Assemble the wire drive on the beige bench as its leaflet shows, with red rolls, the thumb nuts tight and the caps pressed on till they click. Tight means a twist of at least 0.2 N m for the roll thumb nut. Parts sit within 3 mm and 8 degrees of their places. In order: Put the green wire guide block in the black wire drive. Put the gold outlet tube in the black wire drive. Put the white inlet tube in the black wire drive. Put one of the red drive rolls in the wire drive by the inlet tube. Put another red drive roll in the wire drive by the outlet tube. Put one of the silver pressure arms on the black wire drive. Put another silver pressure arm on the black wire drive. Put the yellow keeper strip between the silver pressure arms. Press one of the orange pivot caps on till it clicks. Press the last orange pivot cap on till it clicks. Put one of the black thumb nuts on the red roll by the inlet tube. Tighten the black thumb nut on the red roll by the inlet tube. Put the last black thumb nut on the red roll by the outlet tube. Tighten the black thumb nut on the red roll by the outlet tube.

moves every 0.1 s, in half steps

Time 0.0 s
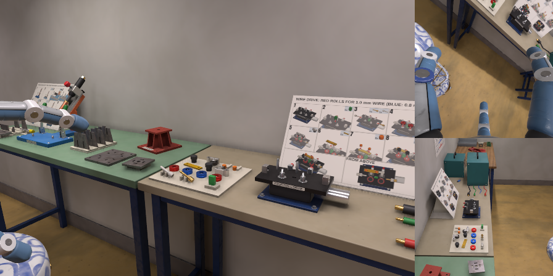C515 R447531324534566567591495458142t500418647i571541647m429541647e373465339

hold
B502499501
B508496504
B515493508
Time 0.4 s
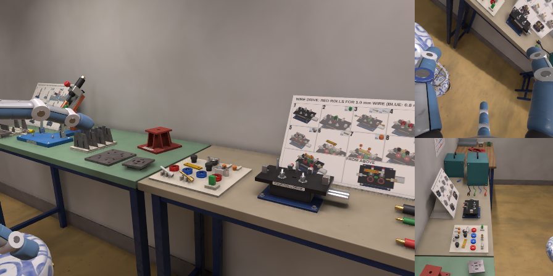C515 R450530325534566567591495459142t500418647i571541647m429541647e374465339

B522490512
B530487516
B536484519
B541482521
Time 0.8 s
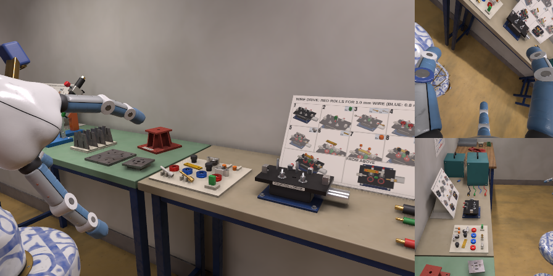C515 R465531334531566569593495463142t500418647i571541647m429541647e387465344

B545480523
B549479526
B551478527
B551478527
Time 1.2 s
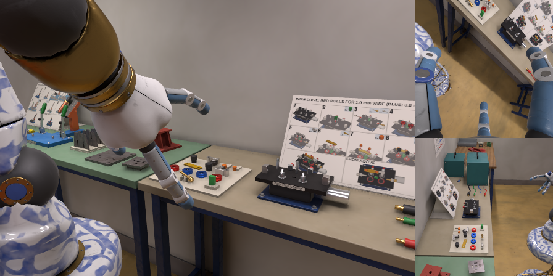C515 R487531349525566571595495471142t500418647i571541647m429541647e408465352

B550478526
B549478525
B545480524
B541482522
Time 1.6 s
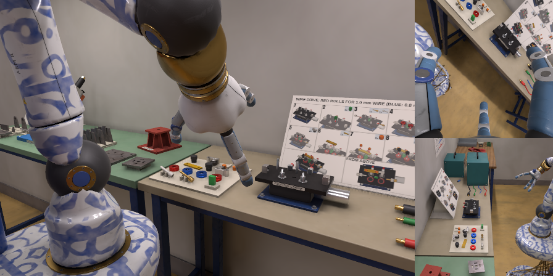C515 R507531365519566573597495478142t500418647i571541647m429541647e429465363

B536484519
B530487515
B523490512
B516493509
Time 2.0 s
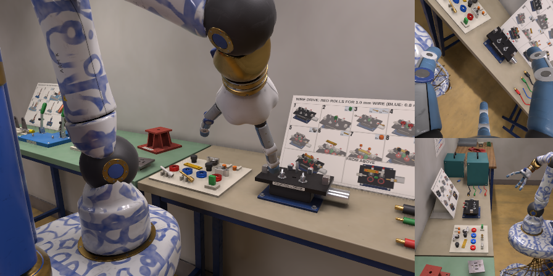C515 R518531376516566573598495482142t500418647i571541647m429541647e442465370

B508496504
hold
hold
hold
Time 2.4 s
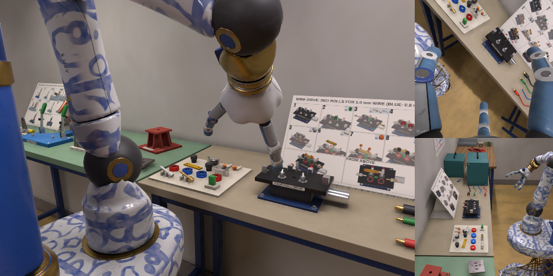C515 R520531377516566573598495483142t500418647i571541647m429541647e443465372

hold
R501500501
R504504507498502504500
R508508517494502511500
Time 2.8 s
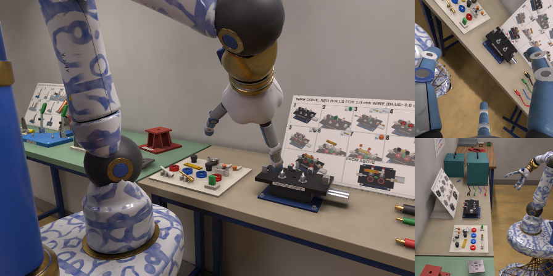C515 R520531378515567573598498482142t500418647i571541647m429541647e444465372

R514514528492504518500e510498505
R519520539489508524500e512498505
R521524551483510526500e515498508
R522528563479514530500e516498512
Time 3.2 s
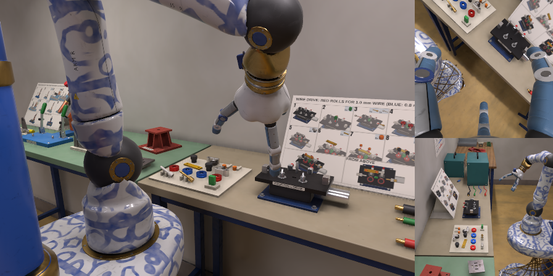C515 R524535385507575566597511477142t500418647i571541647m429541647e447465373

R523532576476518530500e518498514
R523534585473520527500e519496515
R518534594470524524500e519496518
R514534606471526518500e519498521
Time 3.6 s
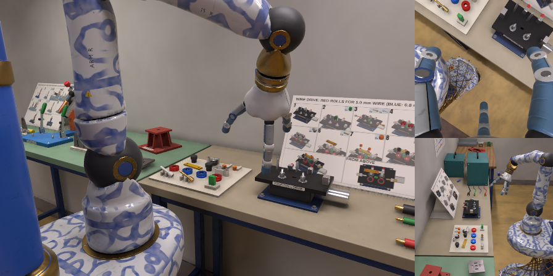C515 R529544406498589546586525456142t500418647i571541647m429541647e452464377

R507532615473528511500
R498530623474530507500
R488528630480530502500
R475526636487530498500
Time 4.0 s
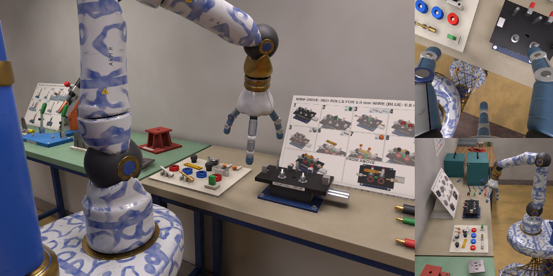C515 R529550429501595531574520436142t500418647i571541647m429541647e456464384

R461522635493528495500
R449520632499526493500
R438516629505524493500
R427514619510520496500
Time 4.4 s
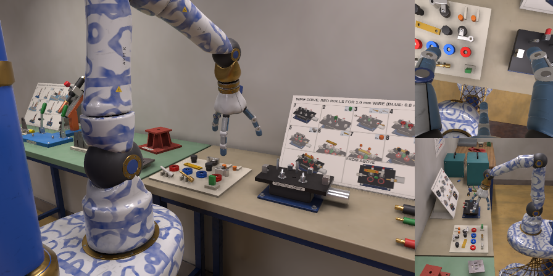C515 R518555459510596527560516422142t500418647i571541647m429541647e457464390

R422510605513516499500
R423508591514514501500
R428506576514512501500
R436504560513508502500
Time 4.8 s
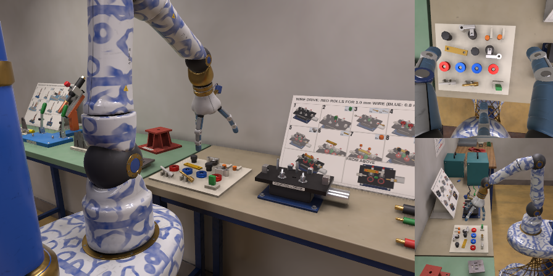C515 R500557481514593535551524417142t500418647i571541647m429541647e457464394

R448502544511506503500
R463502528508504503500
R481500515
hold
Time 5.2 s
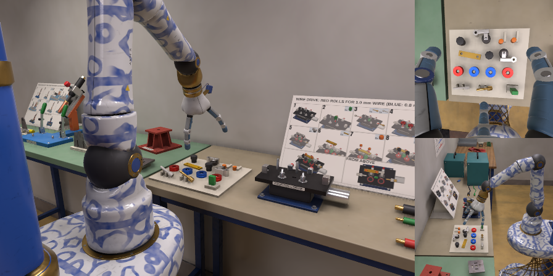C515 R494557487513591539548528417142t500418647i571541647m429541647e456464396

hold
hold
R503504492497496500500t500504500i496498500m504498500
R507508483494490500500t500510500i491495500m509495500
R508510476490486498500t500512500i490494500m510494500
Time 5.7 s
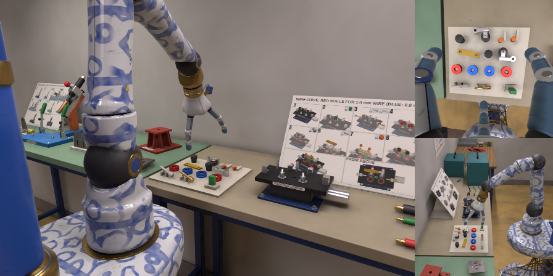C515 R494558485512592537551526418138t500422647i567539647m433538647e456464396

R510512469489482497500t500510500i491495500m509495500
R512514462487478498500t500507500i491495500m509495500
R512516460485476498500t500506500i491495500m509495500
R513518458483474496500t500505500i491495500m509495500
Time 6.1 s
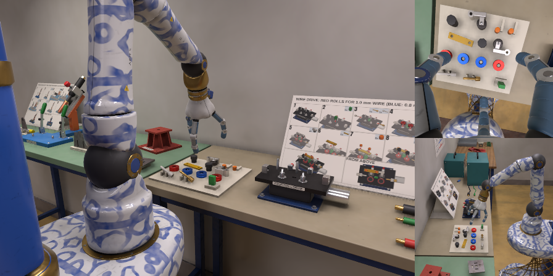C515 R497562477509595530564518425113t500434647i555532647m445532647e457464395

R515520457483474496500t500506500i491495500m509495500
R516520456483474496500t500507500i491494500m509494500
R516520456483474496500t500508500i491494500m509494500
R513518458483476496500t500508500i490494500m510494500
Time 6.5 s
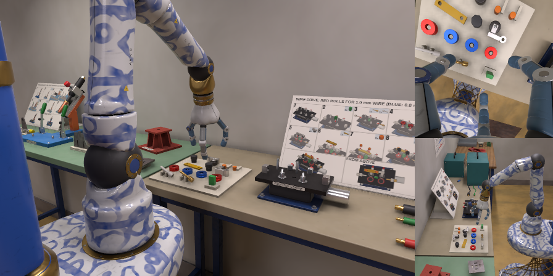C515 R500566467506598519578507438091t500442647i545525647m455525647e458464395

R513518461486476496500t500508500i490494500m510494500
R512516465487480498500t500508500i490494500m510494500
R510514472487484498500t500508500i489494500m511494500
R505518485490492501500t500510500i489494500m511494500
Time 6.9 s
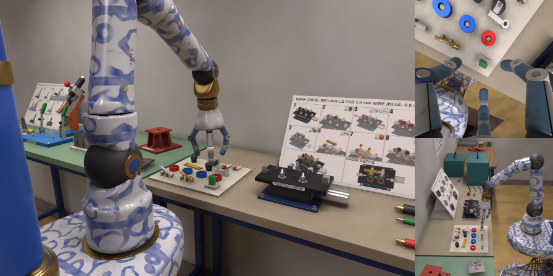C515 R502570459506599510587500451067t500452647i533519647m467519647e459465396

R502524496491498502500t500512500i489494500m511494500
R501524501493500504500t500512500
R500524503493500504500t500513499i494497499m506497499
R500524500494500505500t500513499i496498499m504498499
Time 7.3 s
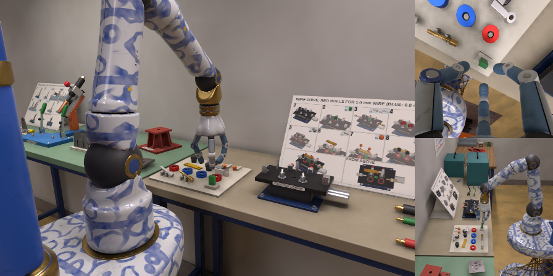C515 R503575459503600505588499452041t500466647i523513647m477513647e462466402

R500524500494500505500t500504499i494497498m506497498
R501518501493500504500t500512495i481489491m519489491
R500514503t500503500i500500501m500500501
R499508501499500501500t500506499i495497498m505497498
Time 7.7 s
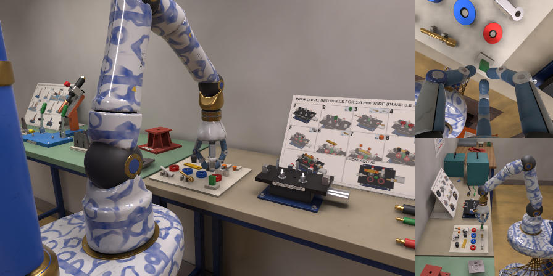C515 R503579459500600500588500452018t500477644i512507643m488507643e464467407

Rt500513495i488493492m512493492
Rt500499502i506503502m494503502
Rt500496503
R500502500
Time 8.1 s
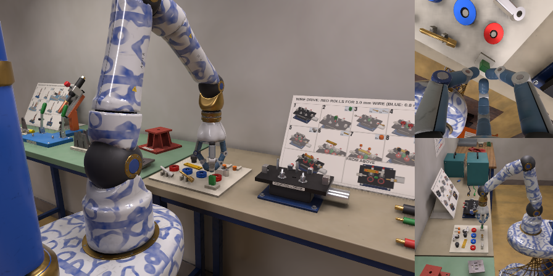C515 R503580459500600500588500452018t500480645i514508644m486508644e465467407

R500516500
R500532500
R500534500
R501526499
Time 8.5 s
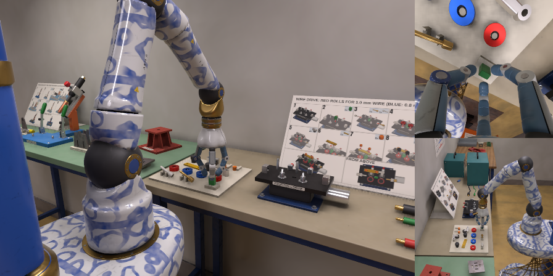C515 R503585459500600500588500452029t500477647i520511646m480511646e466468410

R501514499e511504503
R500504500
hold
Rt500503500i498499500m502499500
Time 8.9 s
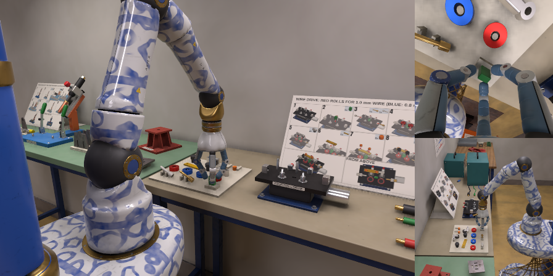C515 R503587459500600500588500452029t500477647i520511646m480511646e468469411

Rt500506500i496498500m504498500
hold
Rt500506500i496498500m504498500
Rt500505500i496498500m504498500
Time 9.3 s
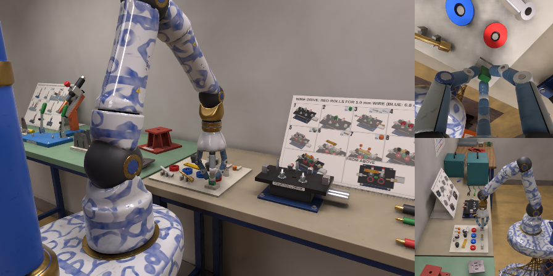C515 R503587459500600500588500452020t500483647i516509646m484509646e468469410

Rt500505500i496498500m504498500
Rt500506500i496498500m504498500
Rt500501500i496498500m504497500
Rt500502499i498499499m503499499
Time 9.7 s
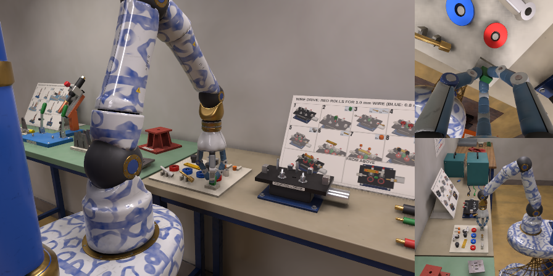C515 R503587459500600500588500452013t500488647i513508647m486508647e468469410

Rt500505497i494496496m507496496
Rt500509495i490494494m510495494
Rt500510495i489494494m511494494
hold
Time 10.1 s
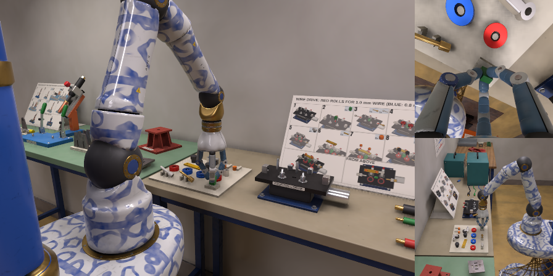C515 R503587459500600500588500452010t500489646i512507646m488507646e468469410

Rt500508496
Rm510494494
hold
hold
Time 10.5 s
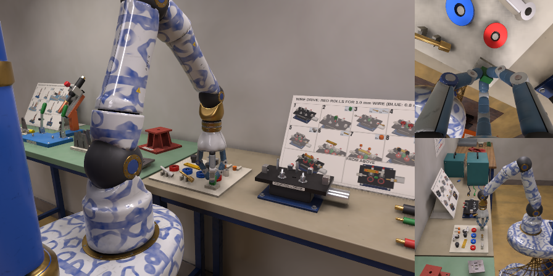C515 R503587459500600500588500452010t500489646i512507646m488507646e468469410

R500484500
R504464499503500497500
R519438494516502488500
R537422488527502479500
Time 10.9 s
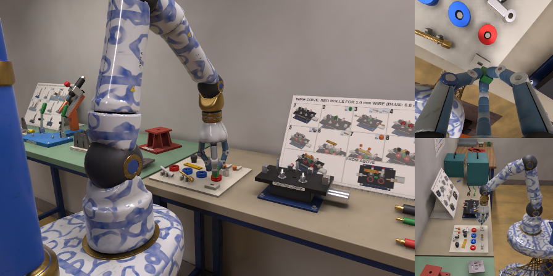C515 R506577458506599508587499451010t500489646i512507646m488507646e464466404

R566424481533504471500
R595436479533504468500
R610454476521506473500
R620470475507506483500
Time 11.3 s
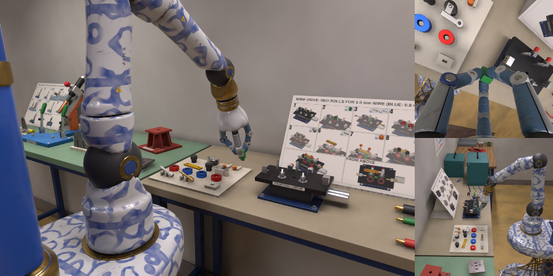C515 R527564454526593526584491447010t500489646i512507646m488507646e457464391

R627484477490506498500
R630496477477506513500
R629514478467506527500
R617528480466506534500
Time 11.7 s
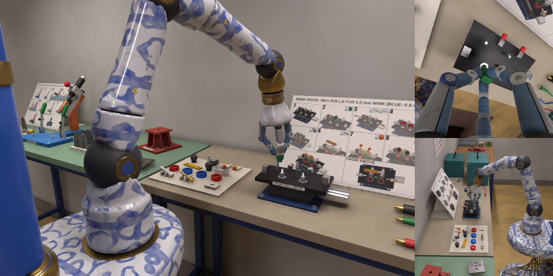C515 R554565448514599507583493445010t500489646i512507646m488506646e475469406

R580540487475504526500
R540546494488502514500i489494494m510496495
R511528498496500504500
hold
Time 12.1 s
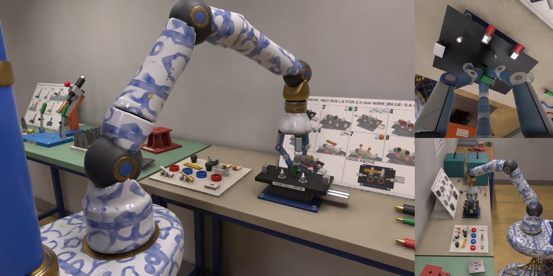C515 R562572446503600498583496445010t500489646i512507646m488507646e491480416

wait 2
R500500500
hold
R499504499
R499508499500500503500
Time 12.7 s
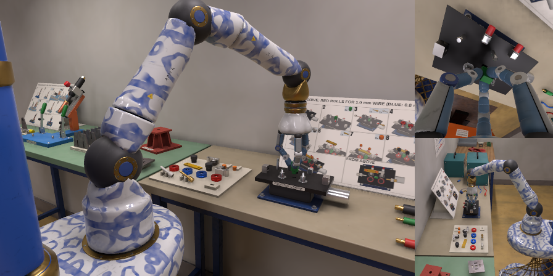C515 R562572446504600498583496445010t500489646i512507646m488507646e491480416

R501510499
R501510499
R500508500
R500508500
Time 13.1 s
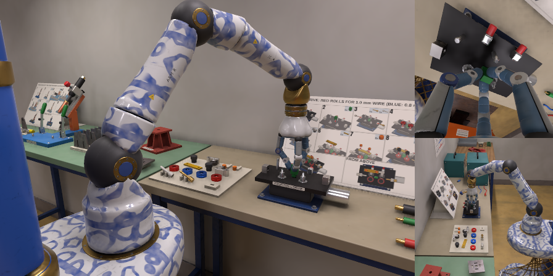C515 R562575446503600498584497445010t500489646i512507646m488507646e492480417

R500510500
R500510500
R500510500
hold
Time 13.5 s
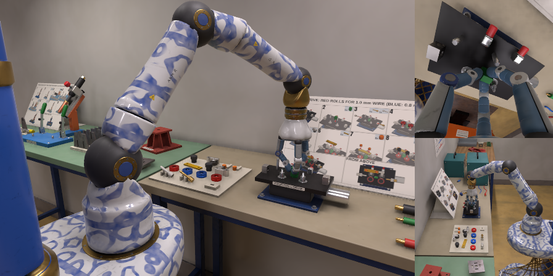C515 R562577446503600498583497445010t500489646i512507646m488507646e492481417

hold
R500500500
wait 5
Rt500504498i493497496m506498497
Rt500501500i499500500m501500500
Rt500499500i501500500m499500500
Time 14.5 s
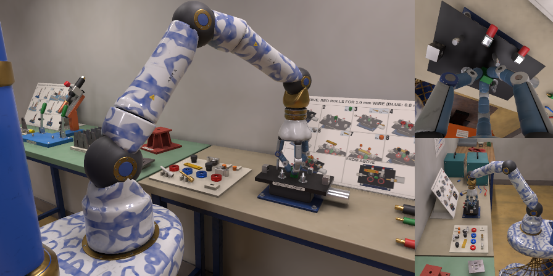C515 R562577446503600498583497445012t500488646i513507646m487507646e492481417

Rt500498500i501501500m499501500
Rt500498500i502501500m498501500
Rt500497500i502501500
Rt500493500i505503500m494504500
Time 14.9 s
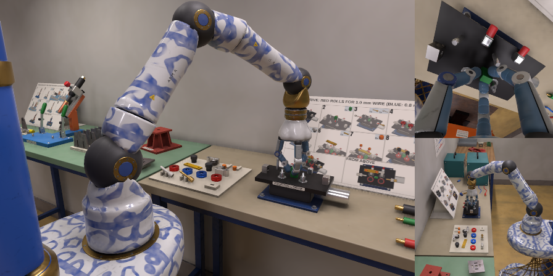C515 R562577446503600498583497445016t500486646i515508646m486508646e492481417

Rt500493500i504503500m495503500
Rm497502500
Ri501501500
Rt500499500
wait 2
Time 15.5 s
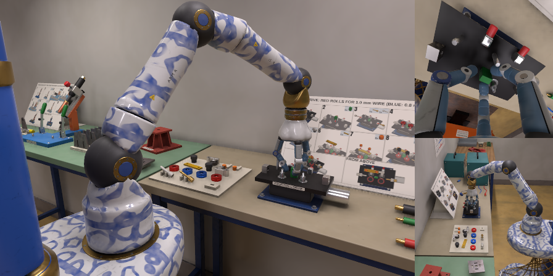C515 R562577446503600498583497445027t500479646i519511646m482511646e492481417

R500484500
R497470500i499500500
R483466505504504496500
R463468512509510489500
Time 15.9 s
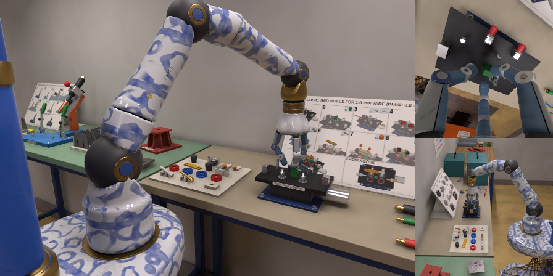C515 R560571447505600500582496443026t500479646i518511646m482511646e490479415

R428474522519520480500
R401482528530530476500
R388488528535538479500
R387496530537542488500
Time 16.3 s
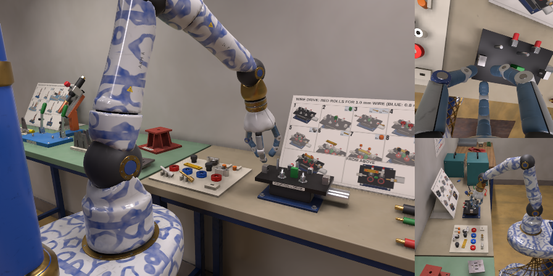C515 R539568454524595519565499424026t500479646i518511646m482511646e469467404

R385502531534542499500
R386506532528544510500
R391510534517544522500
R391514534504544531500
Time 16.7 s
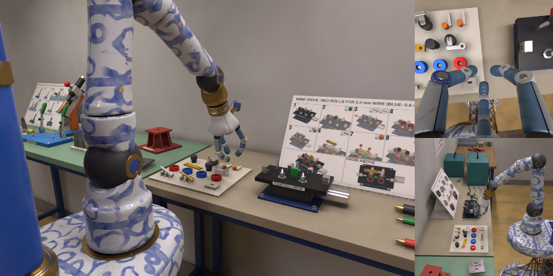C515 R514569461523593528536519409026t500479646i518511646m482511646e458464392

R392520536490544536500
R396526537480542537500
R405540535473536533500
R416554530469530528500
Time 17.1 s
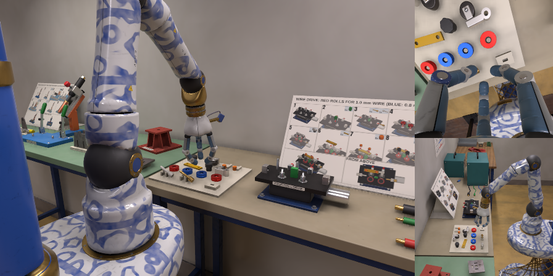C515 R494575468508599512507511401026t500479646i518511646m482511646e459466402

R448554520476520519500
R478546509488510508500
R496526501497504503500
R500508500
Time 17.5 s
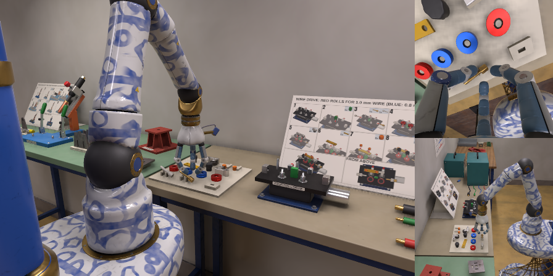C515 R487585470500600500496500400026t500479646i518511646m482511646e461469414

hold
hold
R503516494
R506532489
R505536493
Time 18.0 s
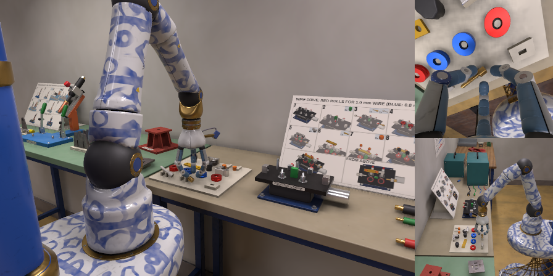C515 R487589469500600500496500400026t500479646i518511646m482511646e462470415

R500528497
R499514499
hold
R500500500
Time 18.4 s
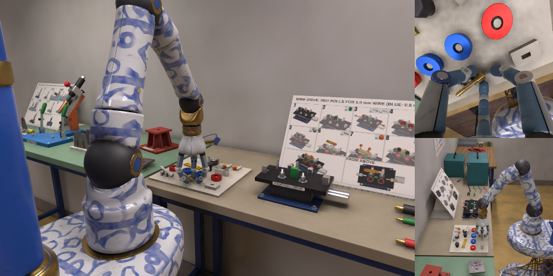C515 R487592469500600500496500400026t500479646i518511646m482511646e463471418

Rt500503500i498499500m502499500
Rt500505500i496497500m504498500
hold
Rt500505500i496497500m504498500
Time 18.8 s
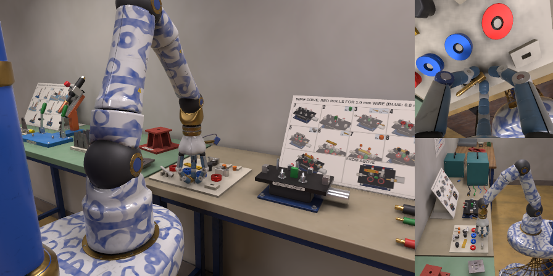C515 R487592469500600500496500400018t500483647i515508646m485509646e463471418

Ri497498500m504498500
Rt500507497i492495496m509494496
Rt500514492i483490489m518489488
Rt500518489i480488485m522486484
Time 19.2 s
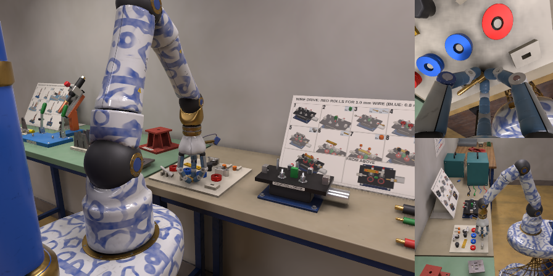C515 R487592469500600500496500400010t500486646i508505644m488509646e463471418

Rt500513493i488493492m516488489
R500500500499500501500t500511494i491496495m512489491
Rt500514493i488494493m515486489
Rt500513493i490496494m513487490
